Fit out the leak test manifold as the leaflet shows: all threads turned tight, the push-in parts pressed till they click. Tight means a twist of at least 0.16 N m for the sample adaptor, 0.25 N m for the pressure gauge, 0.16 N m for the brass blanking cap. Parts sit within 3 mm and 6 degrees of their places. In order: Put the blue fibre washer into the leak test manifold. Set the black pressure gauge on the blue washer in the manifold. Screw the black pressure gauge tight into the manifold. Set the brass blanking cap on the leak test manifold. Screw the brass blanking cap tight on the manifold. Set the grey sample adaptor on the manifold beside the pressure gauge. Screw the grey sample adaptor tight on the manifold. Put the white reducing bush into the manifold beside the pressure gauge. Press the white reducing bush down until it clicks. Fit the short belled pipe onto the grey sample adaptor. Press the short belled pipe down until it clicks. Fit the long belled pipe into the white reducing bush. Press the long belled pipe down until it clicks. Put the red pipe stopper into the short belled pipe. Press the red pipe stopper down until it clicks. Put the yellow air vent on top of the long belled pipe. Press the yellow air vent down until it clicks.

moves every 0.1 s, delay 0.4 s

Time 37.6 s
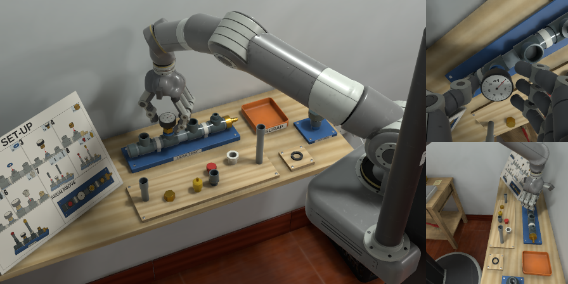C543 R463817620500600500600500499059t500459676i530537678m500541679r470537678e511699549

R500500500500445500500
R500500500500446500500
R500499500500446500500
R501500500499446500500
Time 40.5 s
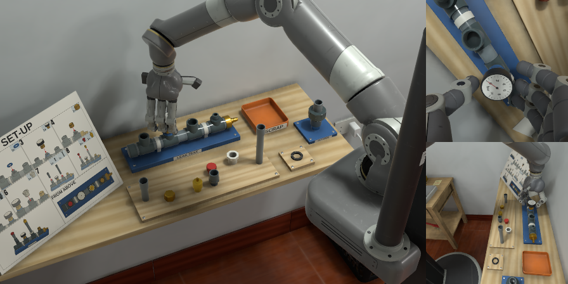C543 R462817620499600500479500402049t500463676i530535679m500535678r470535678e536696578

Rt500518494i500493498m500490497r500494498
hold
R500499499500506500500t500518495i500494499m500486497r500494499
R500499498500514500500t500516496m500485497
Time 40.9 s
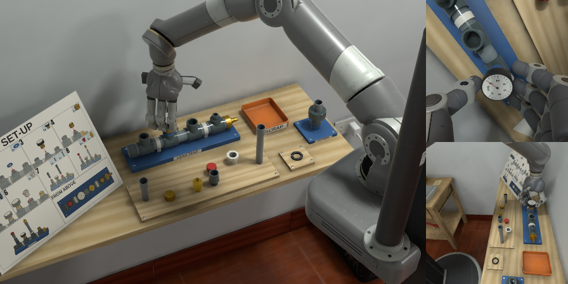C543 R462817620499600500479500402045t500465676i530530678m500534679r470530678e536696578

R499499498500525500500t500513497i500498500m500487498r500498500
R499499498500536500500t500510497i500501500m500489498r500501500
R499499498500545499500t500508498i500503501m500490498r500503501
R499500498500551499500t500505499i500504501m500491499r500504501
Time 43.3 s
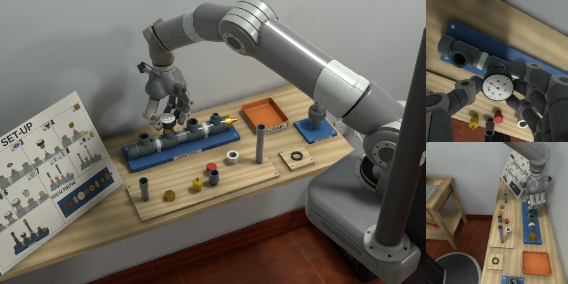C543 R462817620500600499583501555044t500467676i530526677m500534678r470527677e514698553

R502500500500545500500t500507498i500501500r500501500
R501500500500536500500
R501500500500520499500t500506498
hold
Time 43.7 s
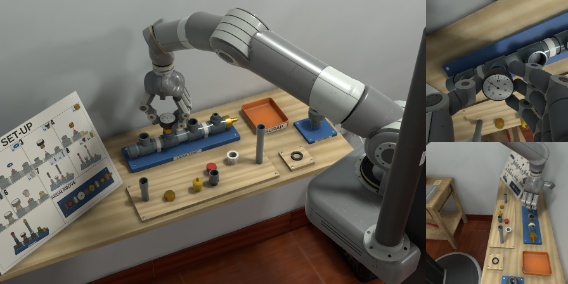C543 R462817620499600500597501477044t500467676i530526677m500534678r470526677e509701547

R501500500500501500500t500508498m500491498
Rt500510498i500499500m500490498r500499500
Rt500508498m500492499
Rt500503500m500497500
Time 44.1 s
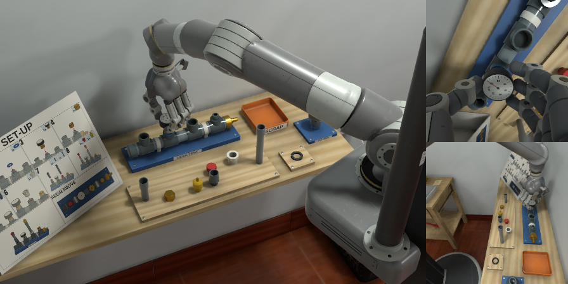C543 R462817620500600500578500438044t500467676i530526677m500535678r470527677e507703544

R502499499500499500500t500499500i500501500m500501500r500501500
R501500499500497500500t500498500i500503500m500502500r500503500e499501499
R501500500500493500500t500497499i500505500m500503499r500505500e499501500
R500500500500483500500t500496500i500505500m500505500r500505500
R500500500500471500500t500493500i500510501m500505500r500509501
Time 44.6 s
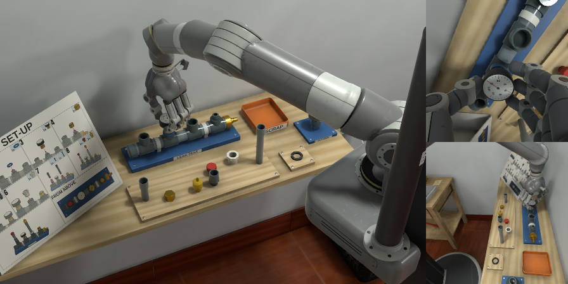C543 R462817620500600500578501438046t500466676i530526677m500535679r470526677e507703544

R500500500500459500500t500495500i500509501m500502500r500508501
R500499500500450500500r500506501
R500499500500447500500t500499500r500503500
R500499500499446500500r500502500
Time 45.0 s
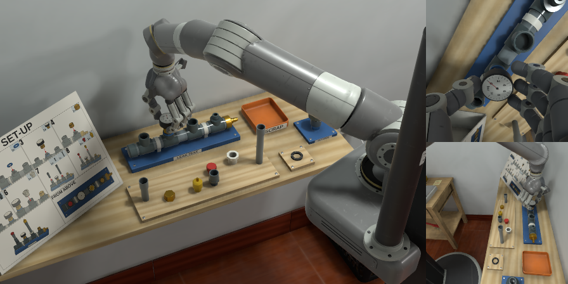C543 R462817620500600500592500460055t500461676i530532677m500540678r470533677e508702545

R500500500499446500500i500501500
R500500500500446500500
R500500500500446500500
R501500499500446500500
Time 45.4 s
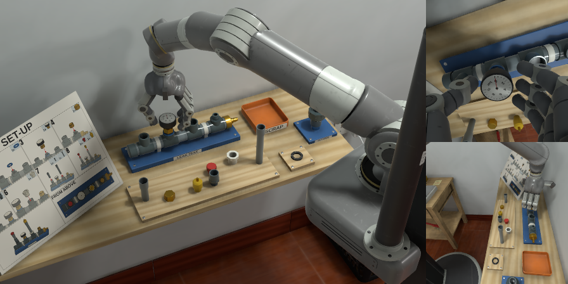C543 R462817620500600500596500528058t500458676i530538678m500540678r470538678e513698551

R501500500500446500500
R500500500500446500500
R500500500500446500500
R500500500499446500500
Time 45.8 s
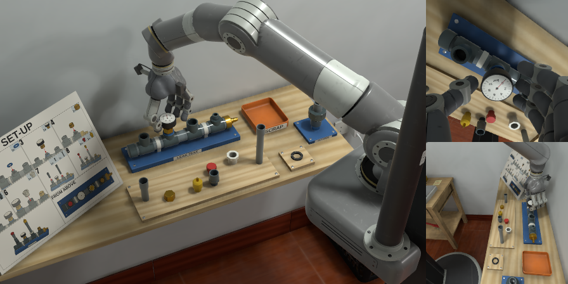C543 R462817620500600500534500594058t500458676i530539678m500540678r470539678e517696557

R501500500499446500500
R500500500500446500500
R500500500500446500500
R500499500500446500500
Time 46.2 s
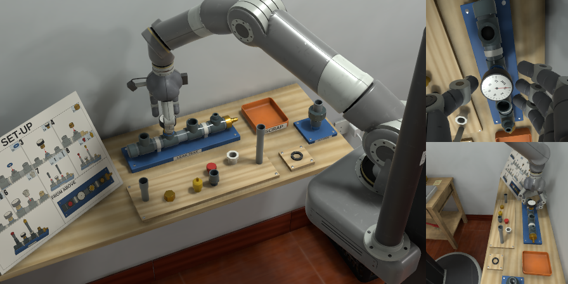C543 R462817620500600500462500593058t500458676i530539678m500540678r470539678e522694563

R501500501500447500500
R500500500500447500500
R500500499500446500500
R500500500500446500500
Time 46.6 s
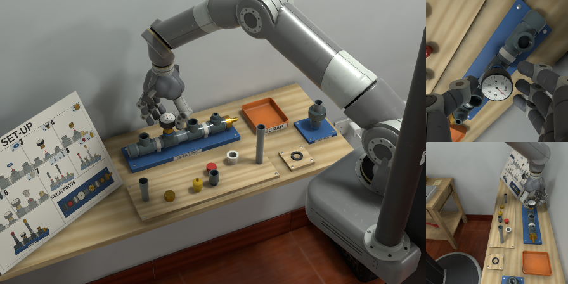C543 R462817620500600500403500524058t500458676i530539678m500540678r470539678e527694569

R500500501500447500500
R500500500500449500500
R500500500500456500500
R500500500500464500500
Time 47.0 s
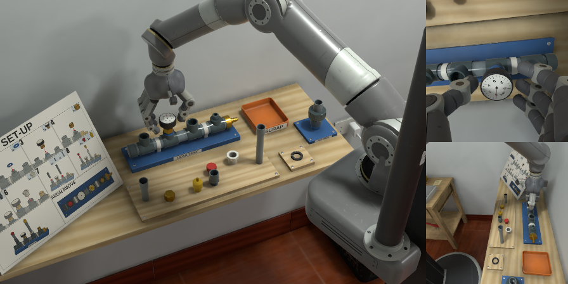C543 R462817620500600501411500454058t500458676i530539678m500540678r470539678e532694574

R500500500500478500500
hold
hold
Rt500503500i500497500m500497500r500498500
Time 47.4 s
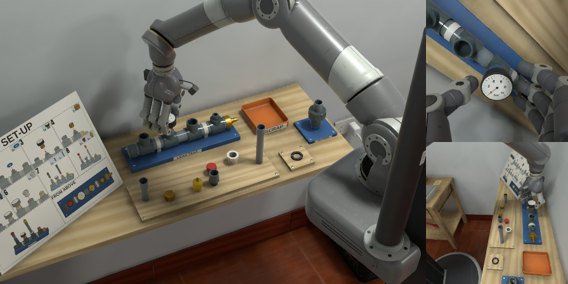C543 R462817620500600501470500405058t500458676i530539678m500540678r470539678e535696578

Rt500505500i500495500m500489500r500495500
Rt500505500i500495500m500495500
Rt500505500i500495500m500494500r500495500
Rt500505500i500495500m500500499r500495500
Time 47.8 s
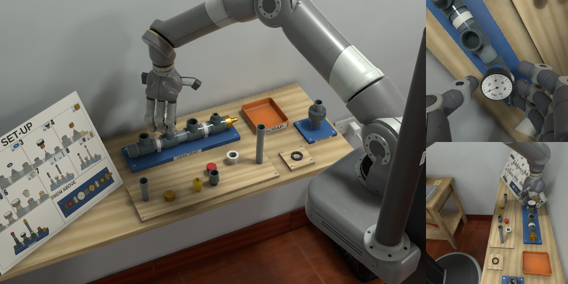C543 R462817620499600500476500403057t500459676i530539678m500540678r470539678e535696578

Rt500501500i500496500r500495500
Rt500506499m500495499r500498500
Rt500514496i500495498m500490498r500496498
Rt500521493i500492497m500486497r500492497
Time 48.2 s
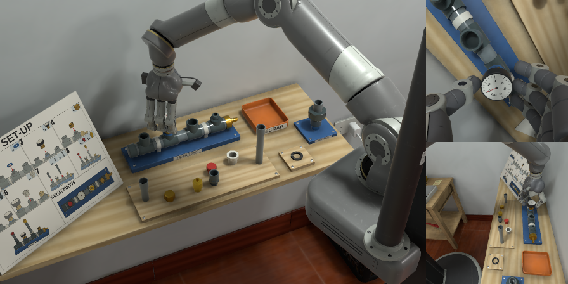C543 R462817620499600500476500403047t500464676i530532678m500534678r470533678e535696578

R501499500500505500500r500493498
R500499499500513500500t500519494i500494499m500484497r500494499
R500499498500524500500t500517495i500497500r500497500
R500499498500535500500t500515496i500499500m500484497r500500501
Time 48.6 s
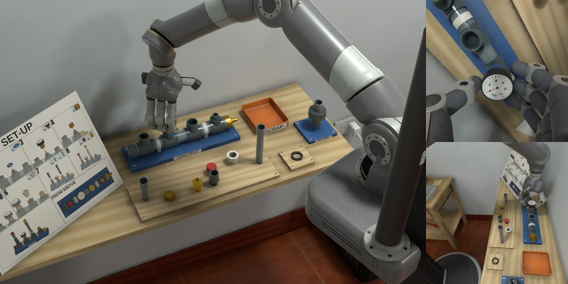C543 R462818620499600500476500403044t500466676i530528677m500534678r470529677e535696578

R499499498500544500500t500512497i500502501m500487498r500502501
R499499498500550499500t500510498i500503501m500488498r500503501
R499499498500553499500t500508498i500503501m500489498r500503501
R498499498501554500500t500507499i500503501r500503501
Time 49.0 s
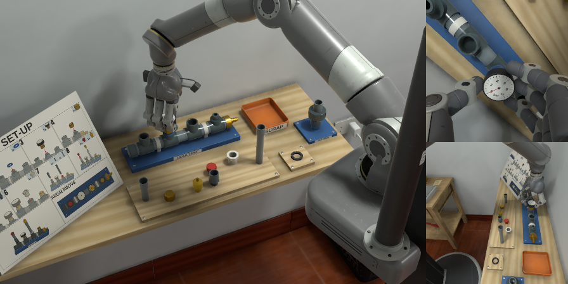C543 R463818621499600500451500413043t500468675i530521675m500535678r470522675e534695576

R499499499501554500500t500506499i500503501r500503501
R498500499500555500500
R498500500500555500500t500506498m500491498
R499500500500555500500i500501500r500501500
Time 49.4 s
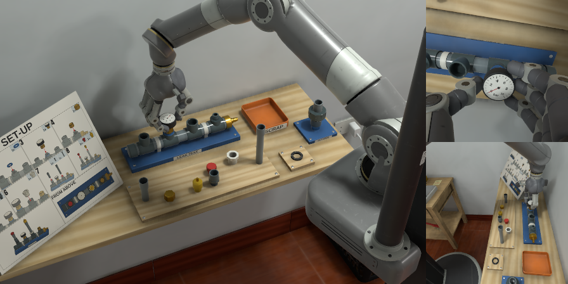C543 R463818620500600500404500470044t500467676i530524676m500535678r470525677e530694572

R499500500500556500500t500508498
R499500500500556500500t500510498i500499500m500490499r500499500
R499500500501555500500t500512497m500489498r500498499
R499500500501555500500i500498500
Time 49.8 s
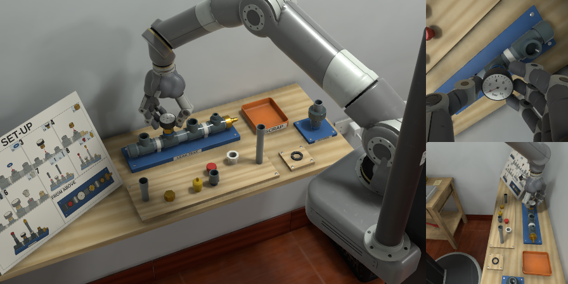C543 R463818620500600500420501560045t500466676i530526677m500534678r470527677e525694566

R500500501500556500500t500511497m500490498
R500500501500555500500t500510497i500500499
R500500501500555500500t500509498i500501500m500491498r500501500
R500500501500556500500t500508498
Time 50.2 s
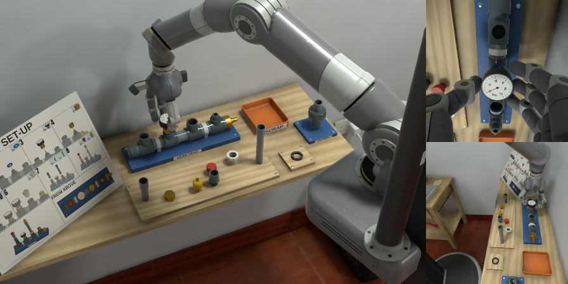C543 R463818620500600500482500598044t500466676i530526677m500534679r470526677e520695560

R500500501500555500500t500509498m500490498
R501500501500555500500
R501500501500555500500
R501500501500555500500t500510497
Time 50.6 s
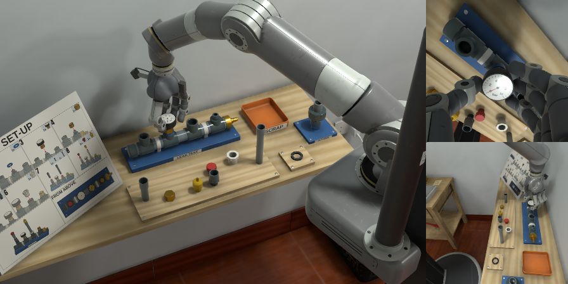C543 R462818620500600499562500578044t500466676i530525677m500534679r470526677e515697555

R501500501500556500500
R501500501500549500500
R501500500500539500500
R501499500500525500500
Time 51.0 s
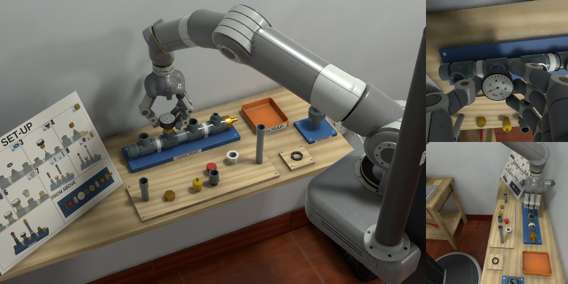C543 R462818620500600499600500505044t500466676i530526677m500534679r470527677e510700549

R501499500500510500500
hold
hold
Rt500507498m500492498
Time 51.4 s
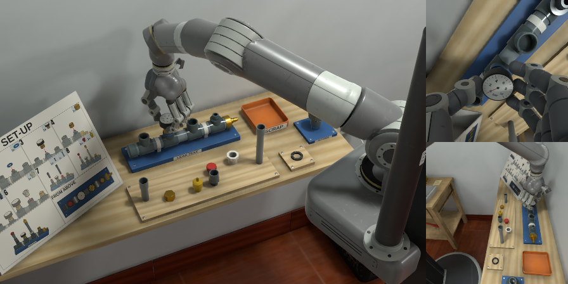C543 R462818620499600500581500441044t500467676i530526677m500534679r470527677e507704544

R501499500501499500500t500502500m500498500
R501500500501497500500t500499500i500501500m500501500r500501500
R501500500500493500500t500498500i500503500m500502500r500503500
R501500500500482500500t500497500i500504500m500503500r500504500
R500500500500470500500t500496500i500506500m500504500r500506500
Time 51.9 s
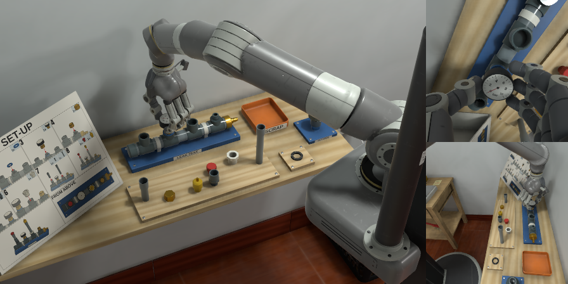C543 R462818620500600500578500438045t500466676i530526677m500535679r470527677e507704544

R500499499500458500500t500493500i500510501m500504500r500509501
R500499500500450500500t500495500i500509501r500508501
R501500500499447500500t500497500
R500499500499446500500i500503500m500500499
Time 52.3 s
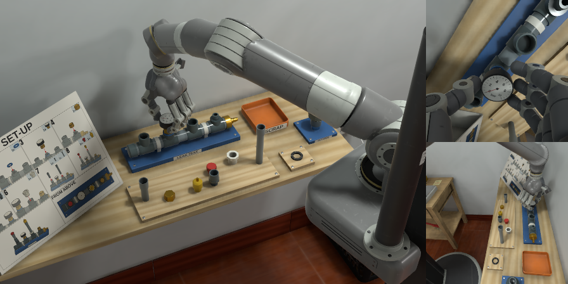C543 R462818620500600500595500469053t500462676i530531677m500538679r470532677e509702546

R500500500500447500500r500502500
R500500500500447500500
R500500500500447500500
R500500500500447500500
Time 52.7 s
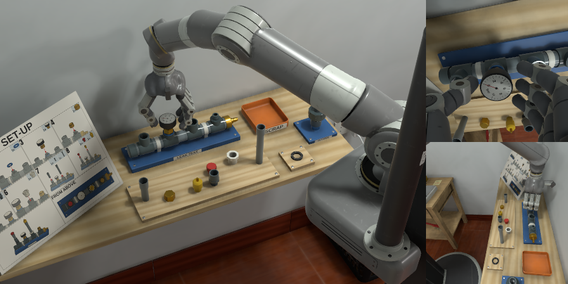C543 R463818620500600499588500548058t500458676i530539678m500540678r470538678e513698552

R500500500499447500500
R500499500499447500500
R500499500500447500500
R500500499500447500500
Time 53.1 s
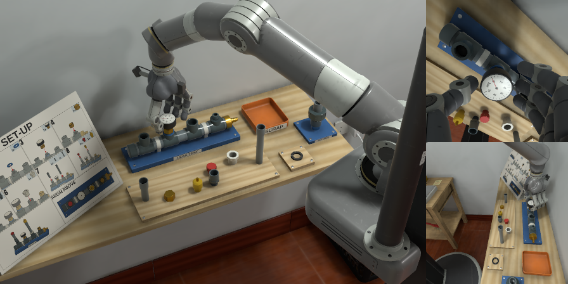C543 R463818620501600500534500594058t500458676i530539678m500540678r470539678e517696557

R501500500500447500500
R501500500500446500500
R500500500499446500500
R500500500499447500500
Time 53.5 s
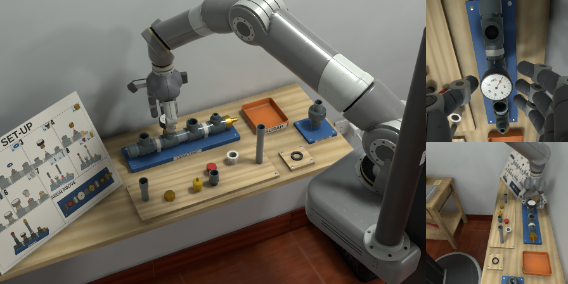C543 R462818620501600500446500584058t500458676i530539678m500540678r470539678e522694563

R500500501500447500500
R500500500500447500500
R500500499500447500500
R500500500500447500500
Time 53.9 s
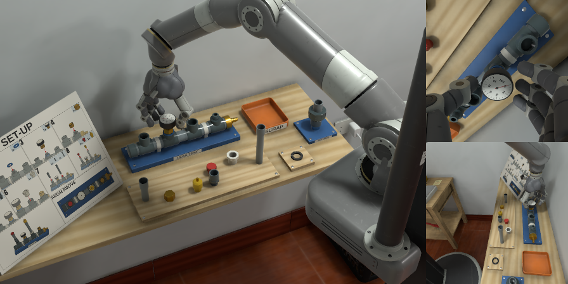C543 R462818620500600500401500517058t500458676i530539678m500540678r470539678e527694569

R500500500500447500500
R500500501500448500500
R500500500500456500500
R500500500500467500500
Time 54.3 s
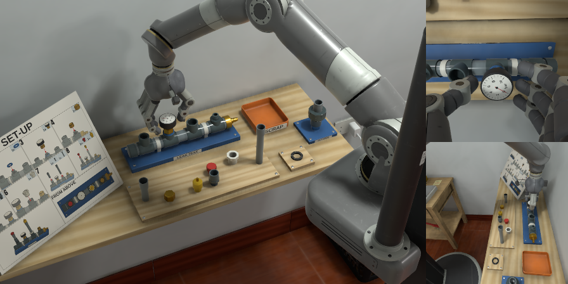C543 R462818620500600500415500448058t500458676i530539678m500540678r470539678e532695574

R501500500500482500500
R500500500500494500500
hold
hold
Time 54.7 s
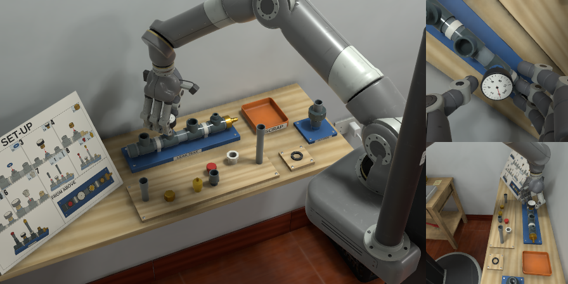C543 R462818620500600501466500406058t500458676i530539678m500540678r470540678e535696577

Rt500505500i500496500m500496500r500496500
Ri500495500m500490500r500490500
Rt500505500i500495500m500495500r500495500
Rt500506500i500495500m500500501r500496500
Rt500506500i500495500m500501500r500497500
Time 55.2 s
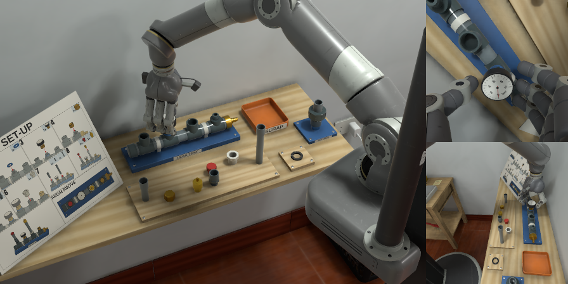C543 R462818620500600500471500404058t500458676i530539678m500539678r470539678e535696578

Rt500501499i500501500m500499499r500501500
Rt500507498i500498500m500493499r500497500
Rt500515496i500494499m500489498r500494499
R500499499500501500500t500521493i500490497m500487497r500490497
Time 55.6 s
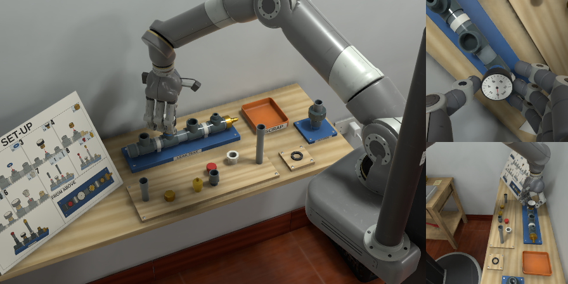C543 R462818620500600501471500404048t500464676i530533678m500535679r470532678e535696578

R500499499500507500500t500519494m500487497r500493498
R500499498500515500500t500519494i500494499m500484497r500494499
R500499498500526500500t500515496i500498500m500484497r500498500
R499499498500537500500t500513497i500501501m500487498r500500501
